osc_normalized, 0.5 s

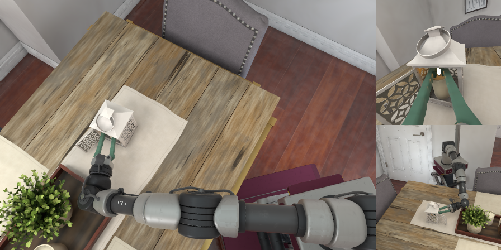R 641 -474 87, -27 -95 -16, -96 27 1, 5. Camera 457 -89 978, -7 -34 -94, -97 23 -1

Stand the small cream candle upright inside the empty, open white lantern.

[0.002, -0.001, -0.025, 0.000, 0.000, 0.000, 0.90]
